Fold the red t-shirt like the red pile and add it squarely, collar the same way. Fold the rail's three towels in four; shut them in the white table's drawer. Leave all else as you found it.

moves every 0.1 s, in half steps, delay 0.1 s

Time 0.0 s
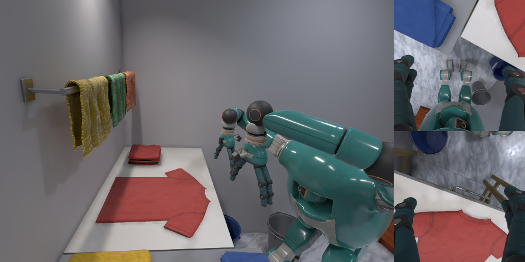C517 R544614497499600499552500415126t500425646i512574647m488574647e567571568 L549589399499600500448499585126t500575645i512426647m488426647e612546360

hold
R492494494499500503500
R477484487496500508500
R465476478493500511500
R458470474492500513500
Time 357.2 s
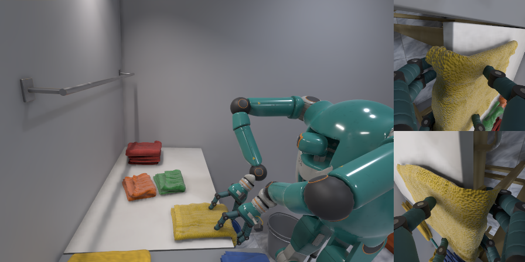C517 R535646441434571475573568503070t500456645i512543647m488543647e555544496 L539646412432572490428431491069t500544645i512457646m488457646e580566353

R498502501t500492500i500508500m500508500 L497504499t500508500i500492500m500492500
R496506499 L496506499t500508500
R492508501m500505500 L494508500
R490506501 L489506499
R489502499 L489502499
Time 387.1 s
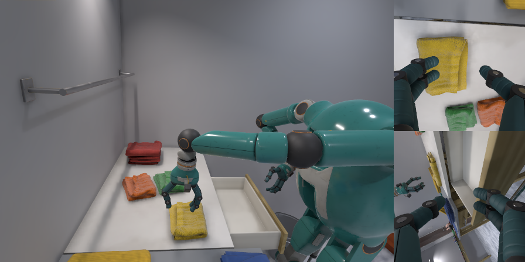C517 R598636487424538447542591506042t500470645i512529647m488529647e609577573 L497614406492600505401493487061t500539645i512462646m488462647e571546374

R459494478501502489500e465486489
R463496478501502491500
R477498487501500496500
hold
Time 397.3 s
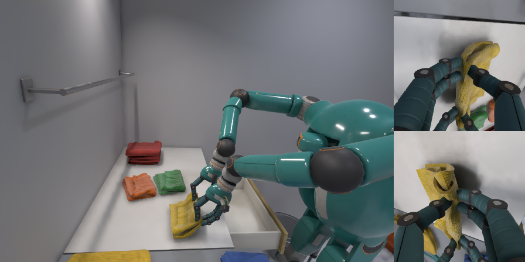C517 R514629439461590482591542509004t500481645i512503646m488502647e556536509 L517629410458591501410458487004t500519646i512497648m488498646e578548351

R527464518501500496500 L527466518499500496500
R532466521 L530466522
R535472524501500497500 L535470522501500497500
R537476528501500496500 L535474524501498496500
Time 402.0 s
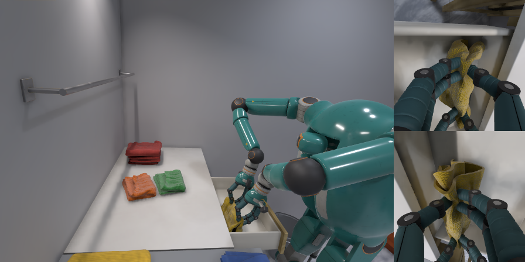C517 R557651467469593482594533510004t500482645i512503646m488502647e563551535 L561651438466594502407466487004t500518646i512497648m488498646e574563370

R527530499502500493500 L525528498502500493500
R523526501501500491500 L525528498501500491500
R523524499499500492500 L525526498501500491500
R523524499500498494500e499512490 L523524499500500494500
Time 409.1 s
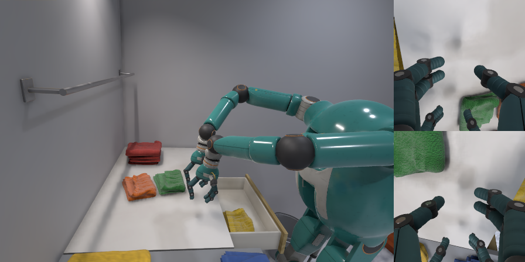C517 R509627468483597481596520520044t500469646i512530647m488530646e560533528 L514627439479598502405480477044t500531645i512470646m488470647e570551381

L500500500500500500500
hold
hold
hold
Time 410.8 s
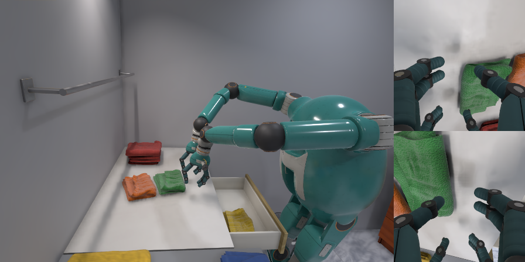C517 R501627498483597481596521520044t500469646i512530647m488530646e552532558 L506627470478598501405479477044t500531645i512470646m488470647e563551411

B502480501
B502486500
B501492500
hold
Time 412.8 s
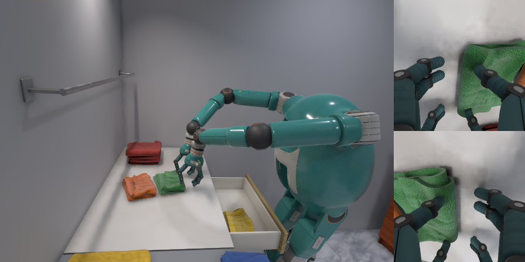C517 R492636509484597481595520525044t500469646i512530647m488530646e548542565 L500635481479598500406480473044t500531645i512470646m488470647e561557428

R471506495499494498500 L482514497499496498500
R476506497500494500500 L483512499499496498500
R480508496502496499500 L487510498
R482508496501498497500 L489508497502498499500
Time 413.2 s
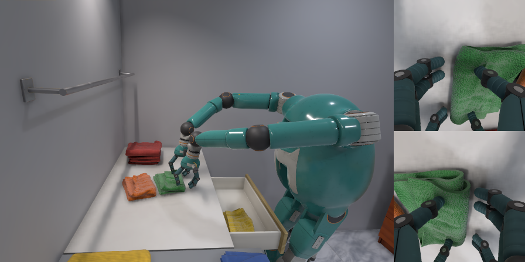C517 R486638508487597480594519530044t500469646i512530647m488530646e547547560 L496638480481598500407482469044t500531645i512470646m488470647e562560434

R486510496 L489508497502496499500
R487510498500498500500 L491508499
R491506499
L497504499t500501501
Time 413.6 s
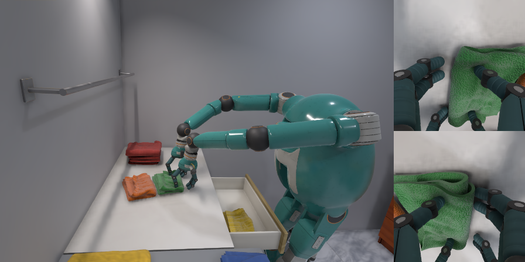C517 R483639507488597481593517531044t500469645i512530646m488530646e547551556 L494640480481598501407483467043t500531645i512470646m488470647e563561437

hold
hold
R500506500501500496500 L498502501501500496500
R502508499502500493500i500500501 L500504500502500493500
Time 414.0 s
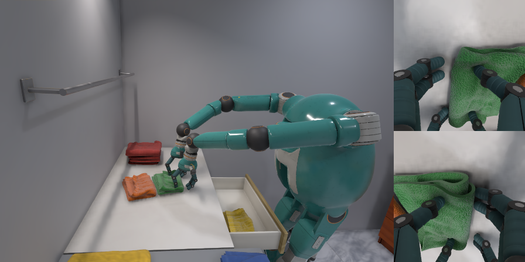C517 R483639507488597481593517531044t500469645i512530646m488530646e546551555 L494640480481598501407482467043t500530646i512470646m488470647e563562438

R503508501502500493500t500499500 L500506500502500493500
R504508501502498493500 L503506501501500491500t500502500
R511508503502500493500e498498494 L509506501502500493500
R520508504503502495500i500502501e500488506 L516506503503502495500
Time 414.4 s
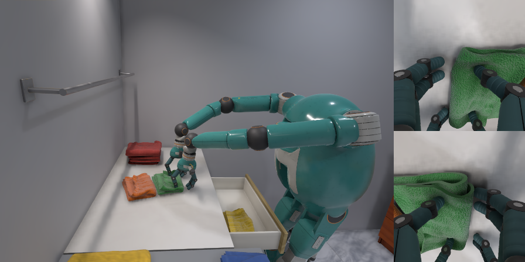C517 R483639507493598482594513532044t500468645i512528646m488530646e546553553 L494640480486599502406487467044t500531646i512470646m488470647e565563443

R525506506503502495500i500503501 L522504501503504495500
R530506507503502495500t500503500 L526504502502504493500t500497500
R534506508502504493500i500503500 L528504503t500496500
R537506509502504493500t500504500 L533504504502504493500t500495500
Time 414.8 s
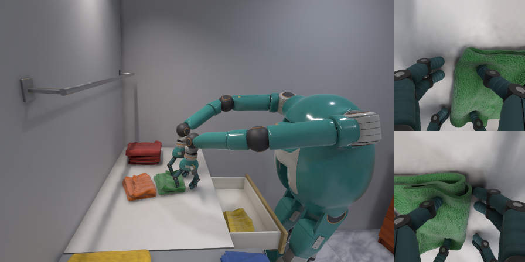C517 R488639508495598483595510531047t500466645i512529647m488530646e546550556 L498640481488599503406490469048t500535646i512470646m488470647e563562437

R539506510503504495500t500505500i500501500 L535504503502504493500t500494500
R543506509503504495500i500499500 L537504503500504494500t500494500
R545506508501504496500t500506500e506478523 L537506505501504496500t500494500
R545506508501504496500 L537506505501504496500t500494500
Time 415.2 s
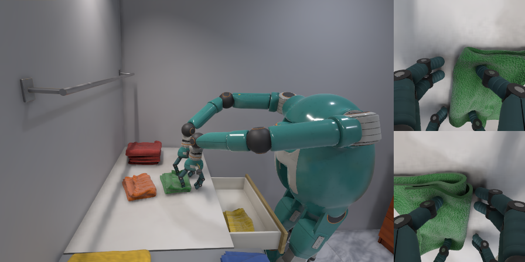C517 R495639509497599484596508528046t500467646i512531647m488530646e547546561 L505640482491599504405492471046t500533646i512470646m488470647e562561430

R543508509503504495500t500505500 L537506503501504496500
R540508508503504495500 L534506501501504496500t500495499
R538508506501504496500 L530506501501504496500
R534508508501504496500 L528506501501504496500
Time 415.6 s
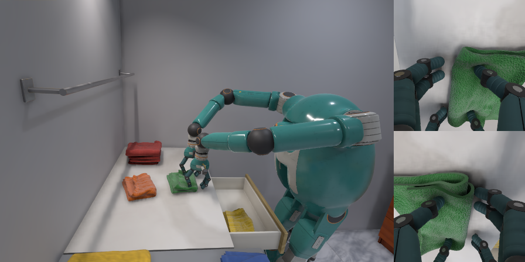C517 R503639511497599484597507525044t500469646i512530647m488530646e548542566 L511640482491599505404493474044t500531646i512470646m488470647e562560424

R530508507 L524506503499504496500
R527508506 L520506502
R518508504501502497500 L513506502t500498500
L508506499
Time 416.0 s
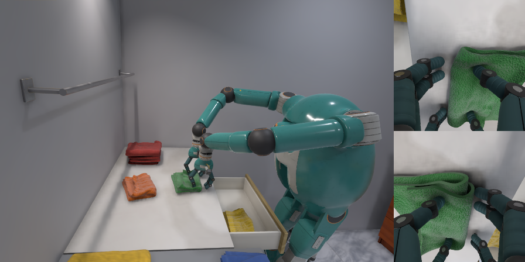C517 R509639511497599484597507523044t500469646i512530647m488530646e550540569 L516640483492600505403493477042t500529645i512470646m488470647e562559422

Rt500503499 Lt500499500
hold
R508508504 Lt500499500
R516508505 L513506500501502497500
R523506507501502497500e501490504 L522506503t500500501
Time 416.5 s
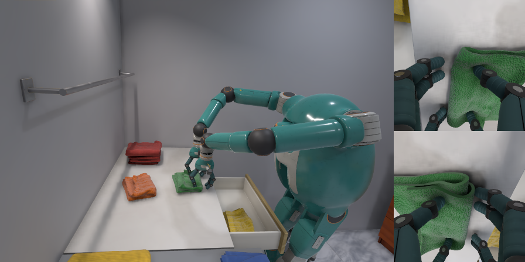C517 R509639511497599484597507523043t500470645i512530647m488530646e550540569 L517640483492600505403493477043t500530645i512470646m488470647e562559422

R528506508501504497500 L527506504499502498500
R530508507t500502500 L527506504499504498500t500499500
R532508506501502497500 L527506504
R532506508501504497500 L528508503499504498500
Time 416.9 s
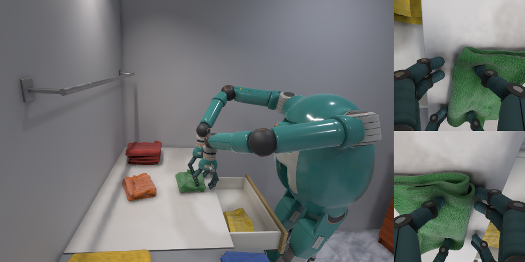C517 R514639512496599484597507521043t500470645i512530647m488530646e550537571 L521640484492600505402493479045t500532646i512470646m488470647e562559419

R532506508501504497500 L528508503t500497500
R532508508501504497500 L528506503499504498500
R532508508499504498500 L527508504499504503500
R533508510500504500500 L527508504498504507500t500496499
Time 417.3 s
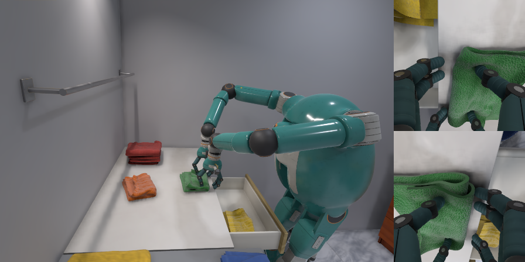C517 R520639513496599485598507519044t500469645i512530647m488530646e551535573 L526640485491599505402492482045t500532646i512470646m488470647e562558417

R535508510501506508500t500502501e504482507 L529510505496502514500
R537510509500506519500 L527512504496502520500t500496499
R539514508497506524500 L527512504496502525500
R536516507496506525500 L524514503496502525500
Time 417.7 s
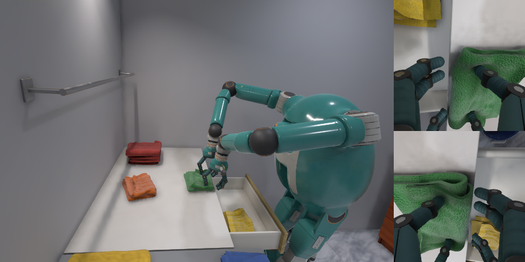C517 R526640515486598484597516515045t500468646i512530647m488530646e553532575 L531641486479598503403480484044t500531645i512470646m488470647e562557416

R532516506496506525500 L520514504496502525500
R529516505496506527500t500504499 L518514503496502525500
R522516503496504527500t500505499 L516514503496500527500
R518514503496504527500 L513514502496498527500t500496500
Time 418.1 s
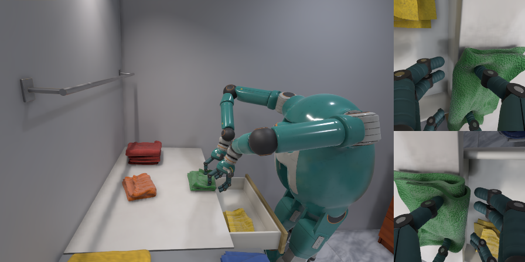C517 R531642516466592482592537511046t500467646i512530647m488530646e556539582 L535642487460592501409461487044t500531645i512470646m488470647e562558418

R518514503498504526500t500506499 L513512502496500525500e504512524
R515514501497502524500 L511512503496500525500e504512524
R513512500497502524500t500507498 L509512501497500522500e504518524
R513512500497502522500 L509512501497498522500
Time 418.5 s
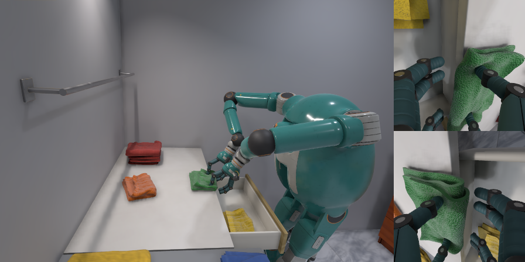C517 R533643516447583481583555508046t500467646i512530647m488530646e558549586 L536644487442582498419443488044t500532646i512470646m488470647e562561423

R513512500497502522500 L509510501496500520500
R511512501496502520500t500506499 L507510502497500518500
R509510501497502518500 L506510500497500518500t500495499
R509510501499502517500t500506499 L506508500497500518500
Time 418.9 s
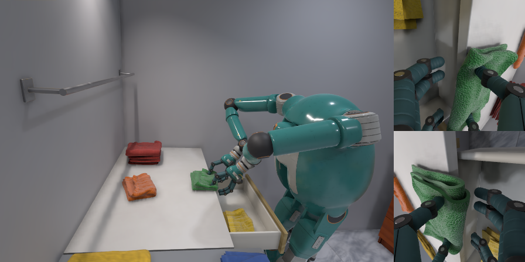C517 R534645516433572481572569506044t500468645i512530647m488530646e560559586 L537645488430572496429430489045t500532646i512470646m488470647e563565428

R509510501499502515500 L504508501499500515500t500494499e506510525
R507508502498502513500 L503508501498498513500e503502528
R504508501498502513500 L503508501498498513500e504500530
R504510501498502513500 L504508501497500511500e504502526
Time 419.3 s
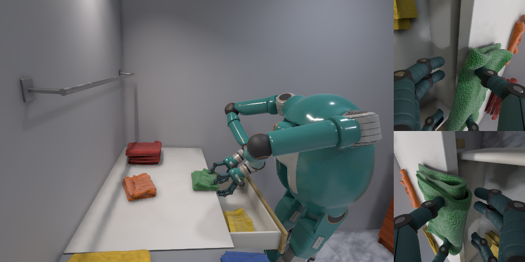C517 R535645516424562481563578504044t500469645i512530647m488530646e561566586 L538646488422562494439422490044t500531646i512470646m488470647e564567433

L502504499498500507500e503500516
L502504499
hold
Rt500505500 L502504499
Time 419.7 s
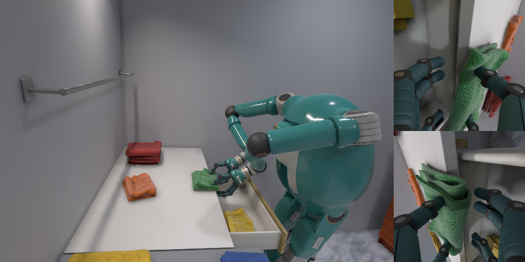C517 R535646516420557481557582503044t500469645i512530647m488530646e562570585 L538646488418557493444418491044t500531646i512470646m488470647e565567436

R503504501500500500500t500502500i500495500m500496500 Lt500497499i500504500m500504500
R503504501499500504500t500501500i500494499m500495500 L502502499500500500500t500499500m500505500e499496504
R500504500499500511500t500499500i500494500 L500500500501500502500i500504500m500505500e497490511
R498502501498502513500i500495500m500496500 L499498498499500503500t500499500i500504500m500505500e499486515
R498500501498502513500i500495500m500496500 L499496498499500503500i500504501m500505500e499486515
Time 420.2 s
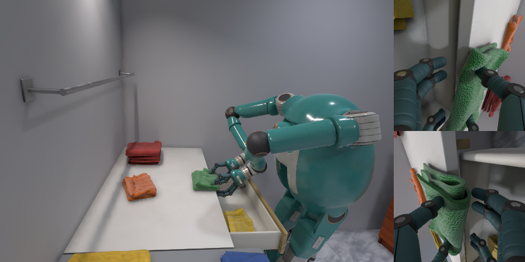C517 R535646516417553482554584503040t500468646i512525647m488526646e562572584 L538646488418556493444417491041t500532646i512474646m488474647e564566438

R498498501498502513500i500495500m500496500 L497496499i500504501m500505500e501490510
R499500498500502513500i500495500m500496500 L498498501501500502500i500505500m500505500
R499498498500500513500i500495500m500496500 L497494499499500504500i500506500m500505500
R500498500499500511500i500495500m500496500 L499496498i500506500m500505500
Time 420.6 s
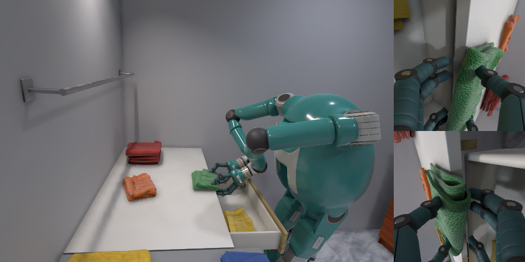C517 R534645516412544482545590502036t500468646i512519647m488521646e563576583 L538645488416555493446416491036t500532646i512478647m488480647e564564440

R500496500498502507500i500495500m500496500 L498494501i500506500m500505500
R500494500i500495500m500496500 L498494501i500506500m500505500
R500494500i500495500m500496500 L500496500i500506500m500505500
R500494500i500494500m500496500 L500496500i500506500m500505500
